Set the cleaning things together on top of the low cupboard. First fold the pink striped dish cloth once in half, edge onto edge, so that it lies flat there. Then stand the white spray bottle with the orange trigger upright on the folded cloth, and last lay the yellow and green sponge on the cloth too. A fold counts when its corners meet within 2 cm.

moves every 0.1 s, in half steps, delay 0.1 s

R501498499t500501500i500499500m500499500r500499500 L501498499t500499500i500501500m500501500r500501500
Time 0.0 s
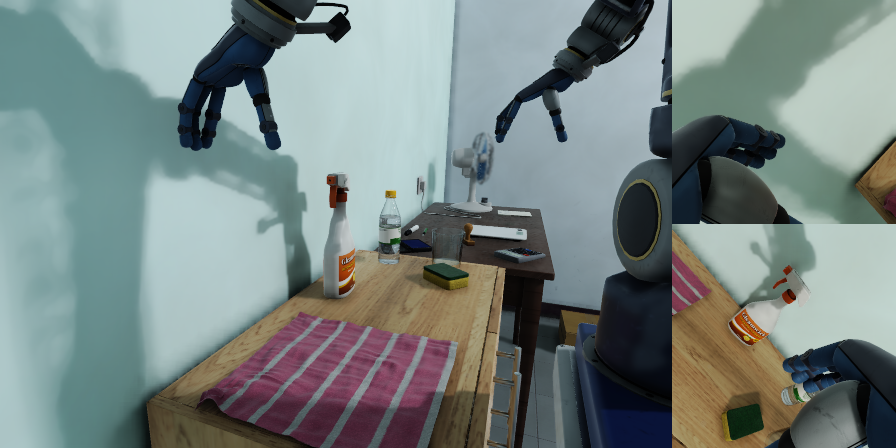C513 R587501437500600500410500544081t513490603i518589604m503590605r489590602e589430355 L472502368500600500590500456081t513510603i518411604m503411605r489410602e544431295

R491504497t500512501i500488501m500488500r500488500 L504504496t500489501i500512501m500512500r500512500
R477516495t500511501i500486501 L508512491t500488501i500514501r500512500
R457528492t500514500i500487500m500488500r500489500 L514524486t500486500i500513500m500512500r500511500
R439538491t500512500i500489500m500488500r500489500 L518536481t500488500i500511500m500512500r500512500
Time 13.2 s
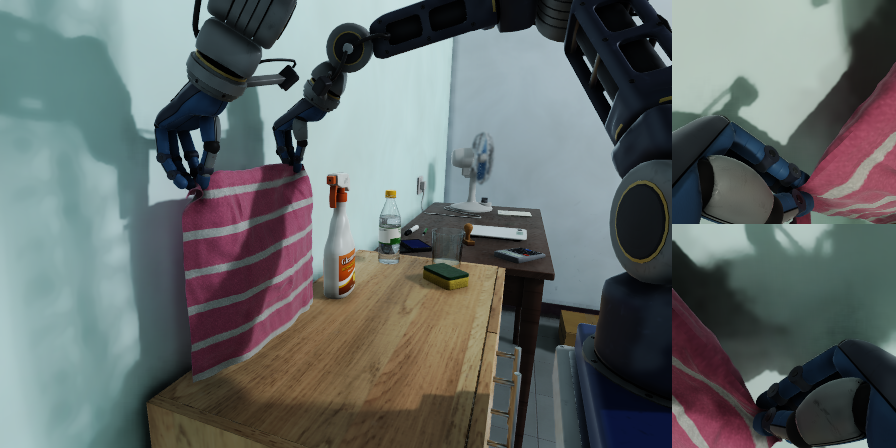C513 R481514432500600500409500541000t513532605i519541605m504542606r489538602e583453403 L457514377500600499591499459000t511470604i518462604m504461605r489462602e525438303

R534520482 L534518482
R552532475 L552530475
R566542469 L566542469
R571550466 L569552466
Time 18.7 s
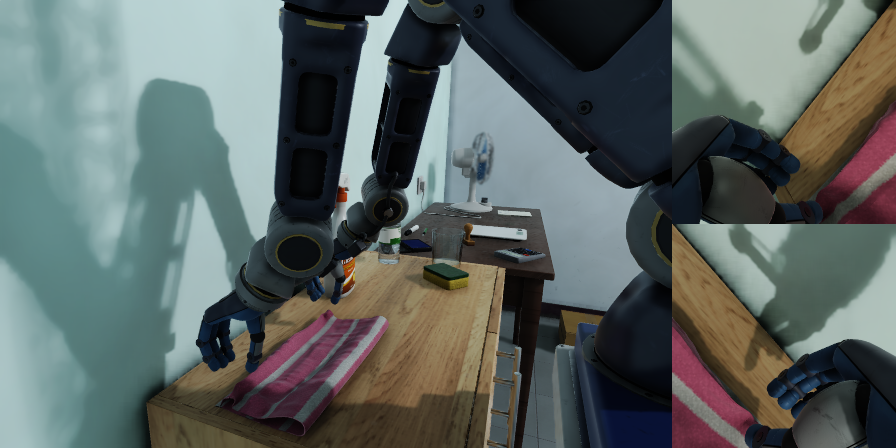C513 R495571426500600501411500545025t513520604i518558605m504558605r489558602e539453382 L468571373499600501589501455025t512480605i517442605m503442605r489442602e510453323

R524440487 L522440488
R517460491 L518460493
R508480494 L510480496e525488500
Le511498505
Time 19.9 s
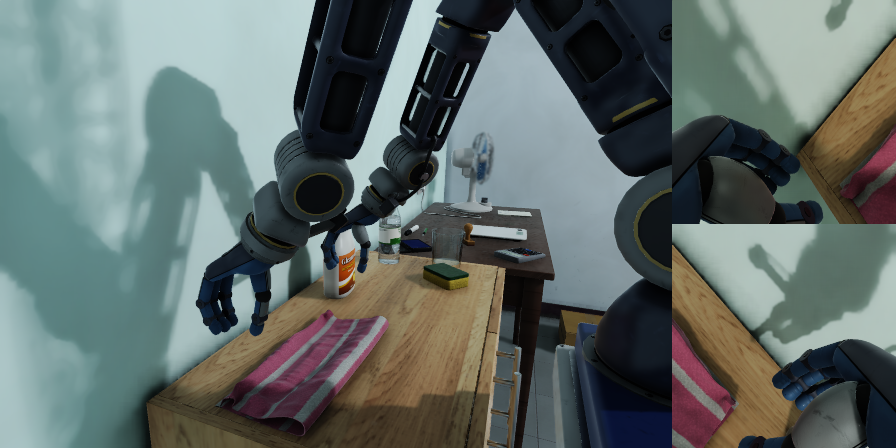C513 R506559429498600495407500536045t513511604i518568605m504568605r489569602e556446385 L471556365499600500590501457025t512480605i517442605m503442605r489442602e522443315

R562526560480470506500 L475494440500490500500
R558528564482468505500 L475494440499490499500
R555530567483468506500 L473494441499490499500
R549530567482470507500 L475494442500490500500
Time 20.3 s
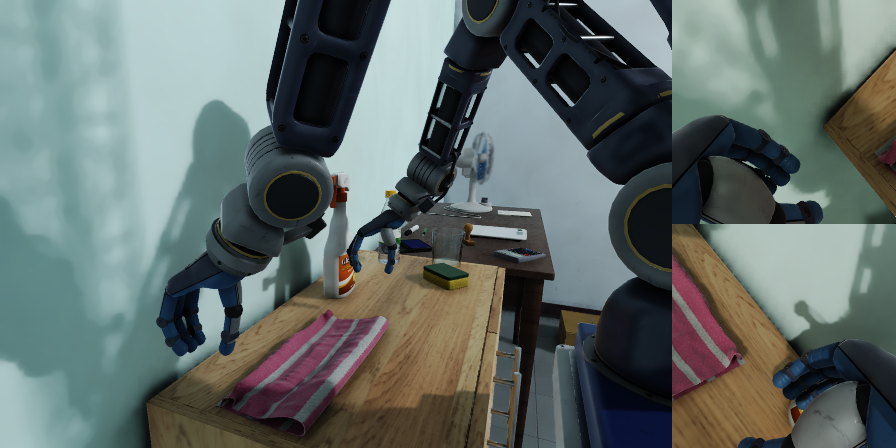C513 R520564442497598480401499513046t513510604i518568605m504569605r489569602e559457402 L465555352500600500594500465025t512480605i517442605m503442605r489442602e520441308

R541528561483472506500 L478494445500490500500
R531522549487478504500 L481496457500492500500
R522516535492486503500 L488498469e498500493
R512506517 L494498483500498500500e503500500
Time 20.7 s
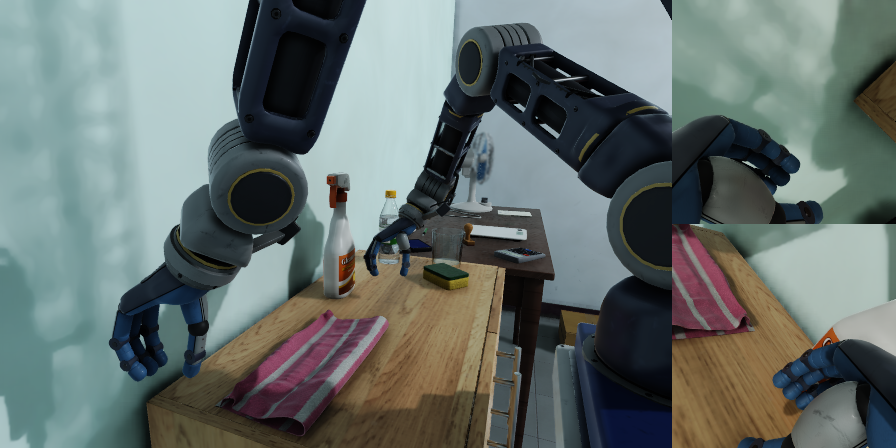C513 R529571455498594467400495493046t513510604i518568605m504569605r489569602e563474417 L459555341500600500596500471025t512480605i517442605m503442605r489442602e518440303

R503500503500498500500 Le501500501
hold
hold
L510506513499502499500
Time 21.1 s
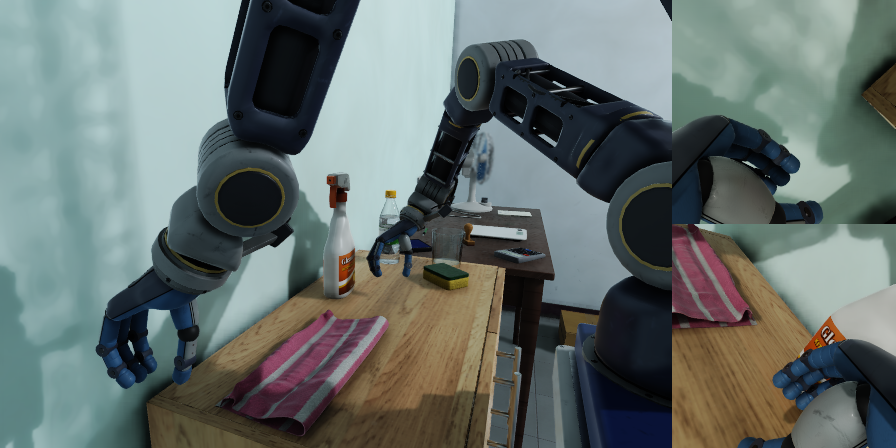C513 R530572458499594465401495489046t513510604i518568605m504569605r489569602e563478419 L458554339500600500596500472025t512480605i517442605m503442605r489442602e519440303

L520514528499506496500
L533524546498508493500
L542530557497510492500
L547534567497514492500
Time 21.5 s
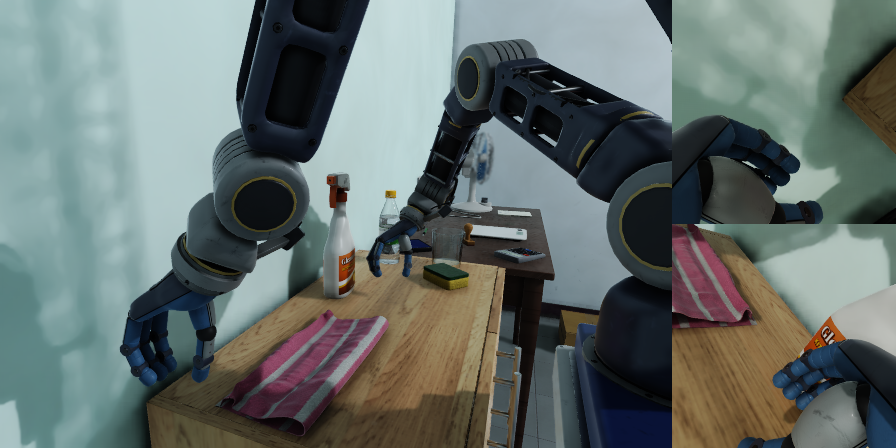C513 R530572458499594465401495490046t513510604i518568605m504569605r489569602e563478419 L463558345503600498595496469025t512480605i517442605m503442605r489442602e518441307

L549538570497514492500
L547544567496514490500e494530561
L541552559497512492500e490536560
L526560542500506494500e465544542
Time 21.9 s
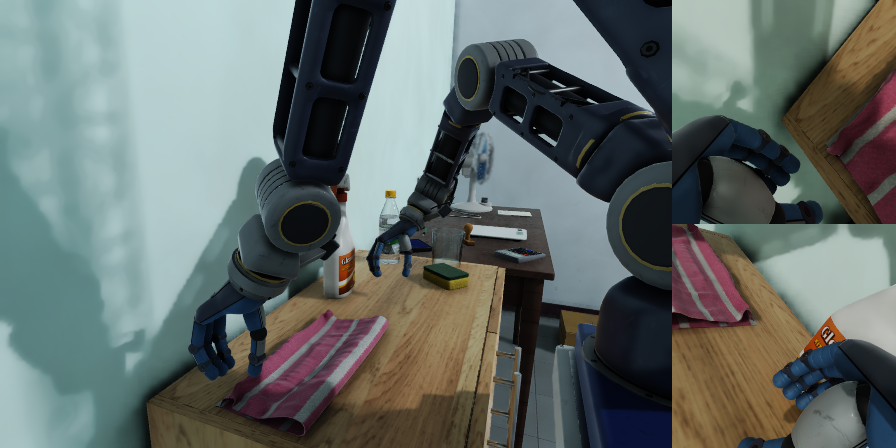C513 R530572458499594465401495490046t513510604i518568605m504569605r489569602e563477419 L473567360510599494591489459025t512480605i517442605m503442605r489442602e517447319

L512562522500502497500
L503548508
L500530503
L493514502
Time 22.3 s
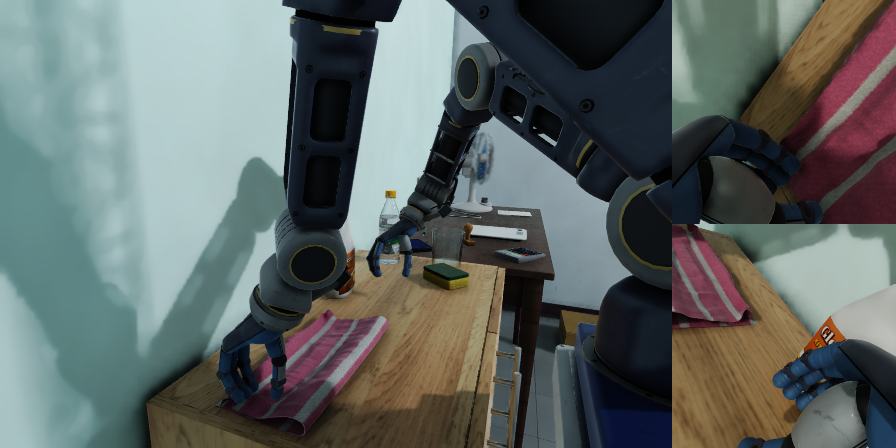C513 R530572458499594465401495490046t513510604i518568605m504569605r489569602e563477419 L477580366513599493589486456025t512480605i517442605m503442605r489442602e509456325

L489504503
L486500503
L486498506
L485498507
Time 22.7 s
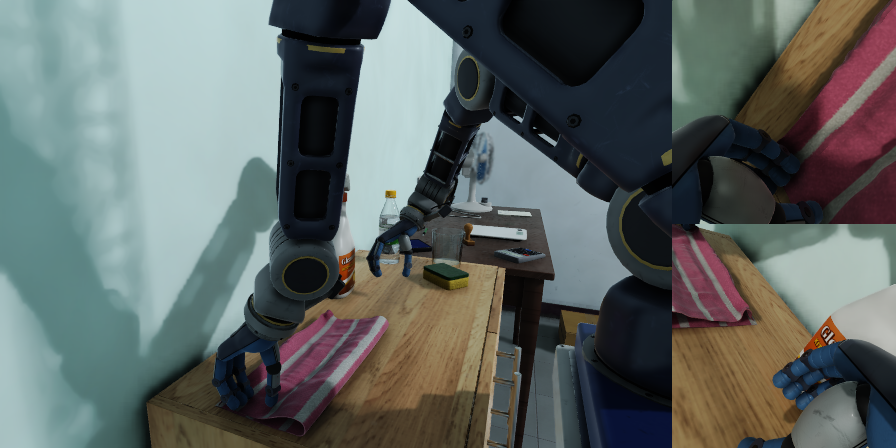C513 R530572458499594465401495490046t513510604i518568605m504569605r489569602e563477419 L474582367512599493589486456025t512480605i517442605m503442605r489442602e506458326

L486498506
hold
L499494499
L503478497501498501500
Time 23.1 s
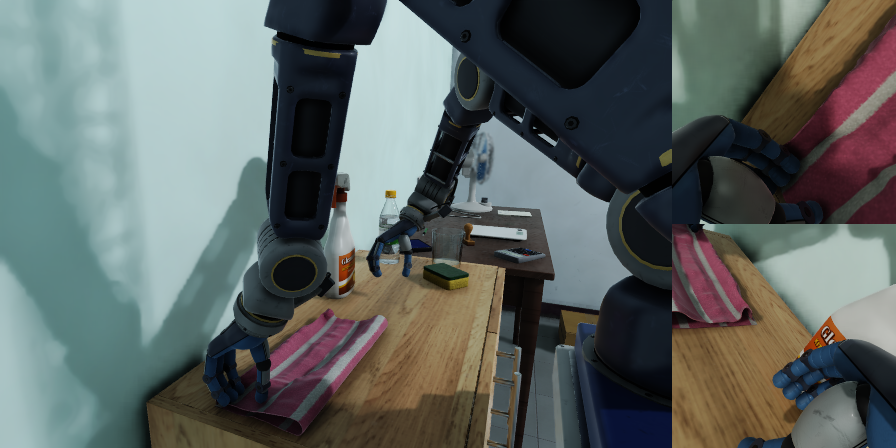C513 R530572458499594465401495490046t513510604i518568605m504569605r489569602e563477419 L471582369512599494589486456025t512480605i517442605m503442605r489442602e506459327

L501456493501496504500e534470494
L492436473502492507500e543454478
L485426452503490508500e540448458
L476432430503488508500e526452442
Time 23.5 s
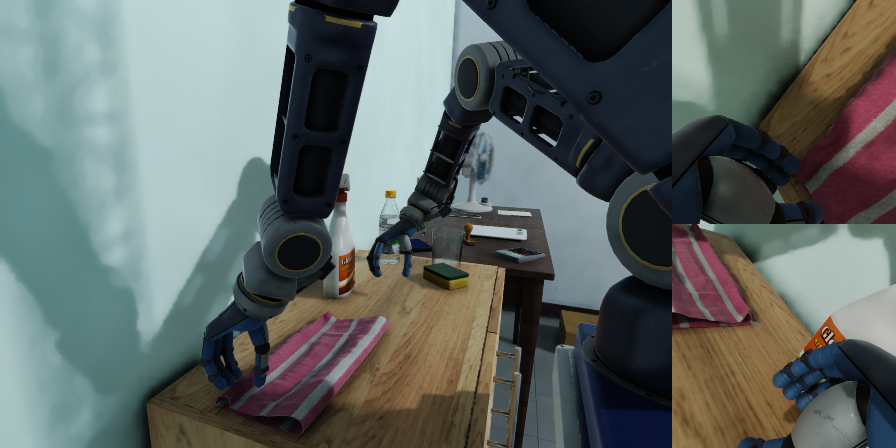C513 R530572458499594465401495490046t513510604i518568605m504569605r489569602e563477419 L470573367510599495591489459025t512480605i517442605m503442605r489442602e512453325

L467444416503488508500e511460433
L463452412503488508500e509468433
L467456416503490508500e512472439
L475464434503492506500e512478453
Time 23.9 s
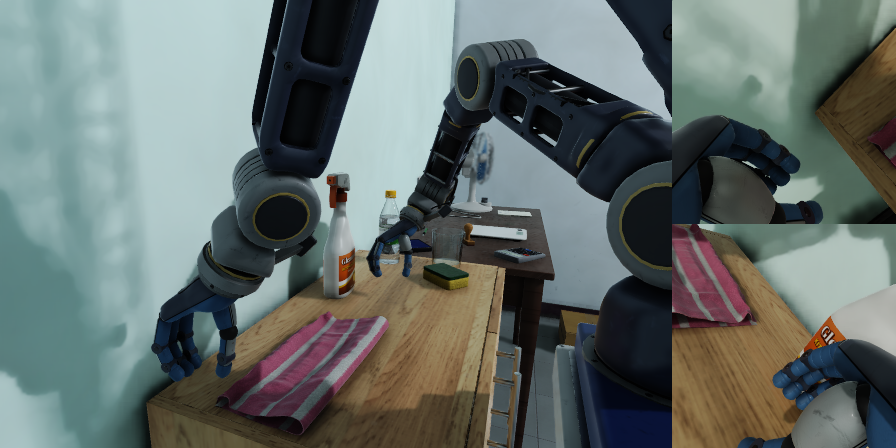C513 R530572458499594465401495490046t513510604i518568605m504569605r489569602e563478419 L463560350503600498595496468025t512480605i517442605m503442605r489442602e517443310

L482474452501494504500e508486469
L491486475e504494484
R501498499 L497496492501498501500e500498497
hold
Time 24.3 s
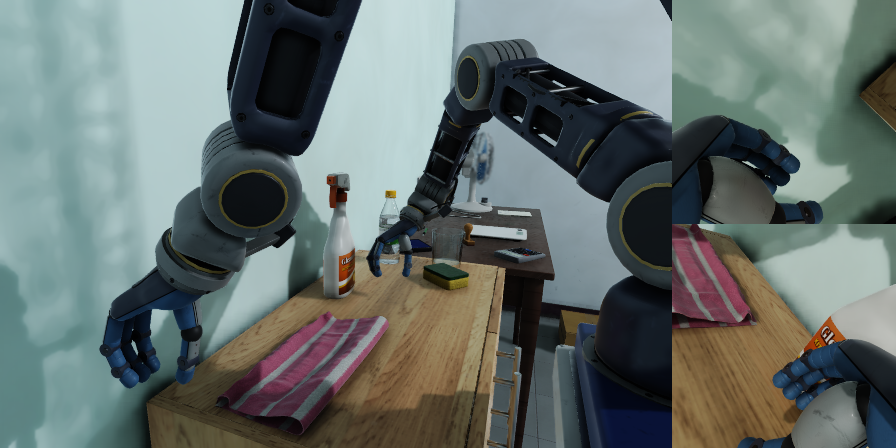C513 R530572458499594465401495490046t513510604i518568605m504569605r489569602e563478419 L459555339500600500596500472025t512480605i517442605m503442605r489442602e519440302

hold
R501478499503504500500
R501452499506508500500
R501424499508512497500e499440460
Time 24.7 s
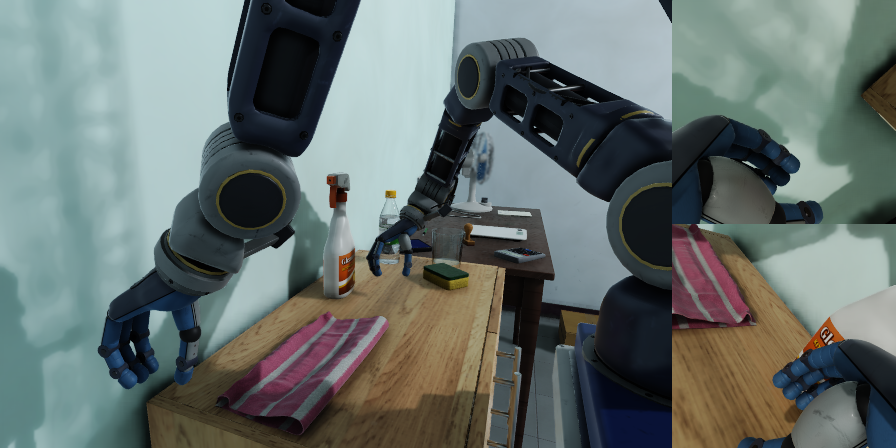C513 R530570458499594466401495491046t513510604i518568605m504569605r489569602e563476418 L459555339500600500596500472025t512480605i517442605m503442605r489442602e519440303

R503406497511516497500e499426446 L503498497
R501396496513518498500e503422439
R501394496513520496500
R501392496513520496500
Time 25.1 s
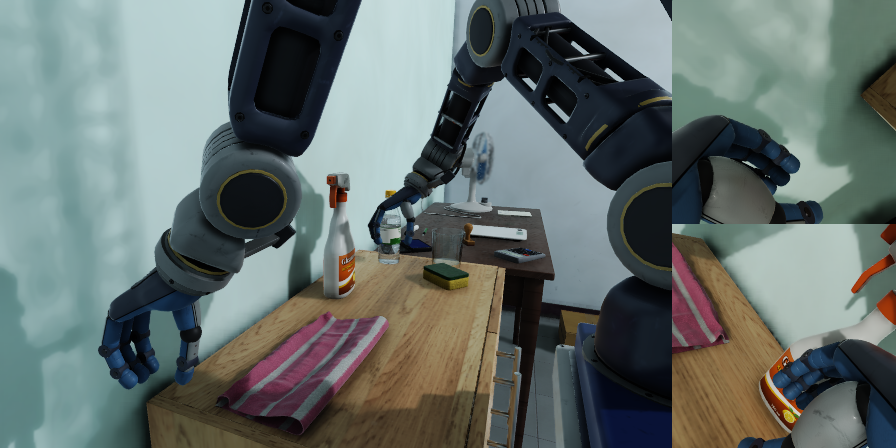C513 R530551458497596474400497502046t513510604i518568605m504569605r489569602e564460407 L459555339500600500596500472025t512480605i517442605m503442605r489442602e519440303

R503392497513518496500
R500394500513518496500
R493394499514518497500
R475402506514518497500
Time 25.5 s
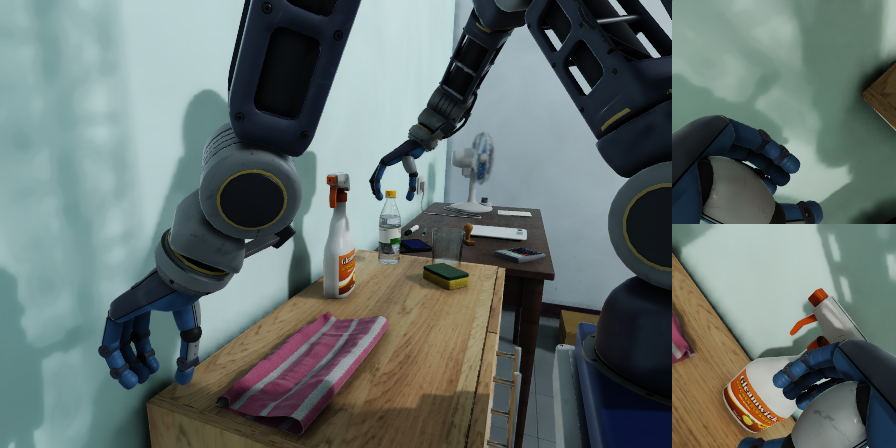C513 R530528458497599484401500517046t513510604i518568605m504569605r489569602e566446392 L459555339500600500596500472025t512480605i517442605m503442605r489442602e519440303

R455414515511518497500
R433442524511518497500 L500498500
R421466527513518496500
R431486523511514497500
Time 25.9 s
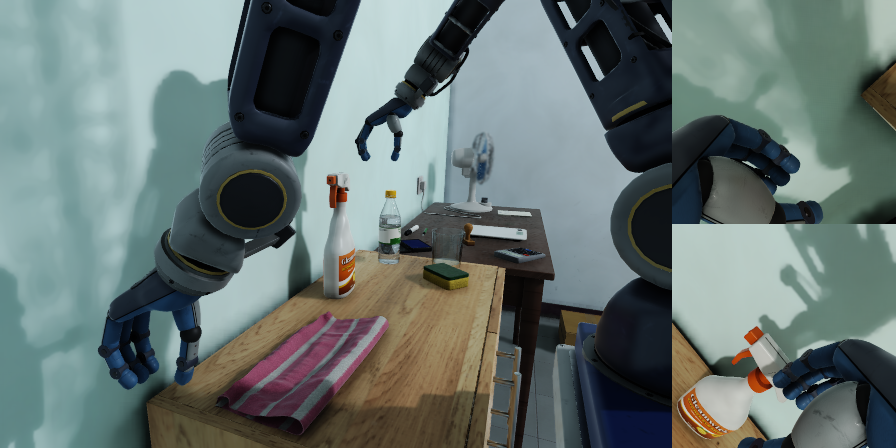C513 R520510462498600494405500530046t513510604i518568605m504569605r489569602e564442383 L459555339500600500596500472025t512480605i517442605m503442605r489442602e519440303

R451494516507510498500
R476498508
hold
R501500499501500501500
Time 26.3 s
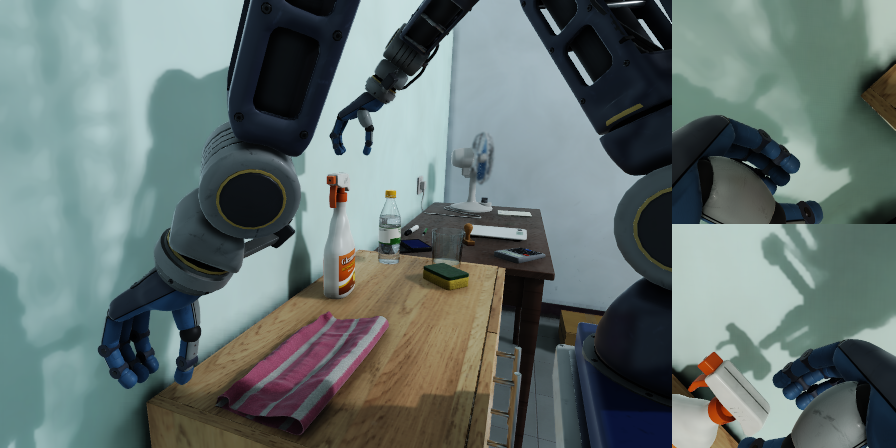C513 R509508466500600499408500538046t513510604i518568605m504569605r489569602e559444384 L459555339500600500596500472025t512480605i517442605m503442605r489442602e519440303

hold
hold
R493510502
R482524505500498500500
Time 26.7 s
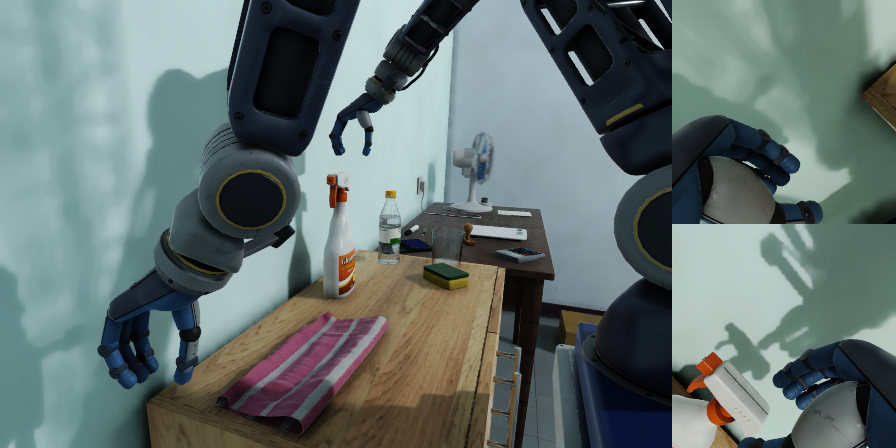C513 R509508466499600500408500538046t513510604i518568605m504569605r489569602e559444384 L459555339500600500596500472025t512480605i517442605m503442605r489442602e519440303

R475540506
R475550509501498499500
R483550506
R493540502
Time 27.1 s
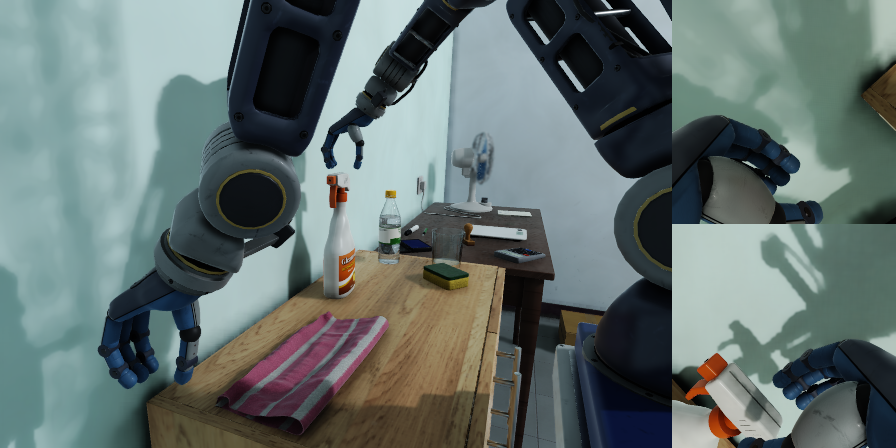C513 R504517468500600500407500537046t513510604i518568605m504569605r489569602e555447388 L459555339500600500596500472025t512480605i517442605m503442605r489442602e519440303

R499526499
R501516499
hold
R503500497
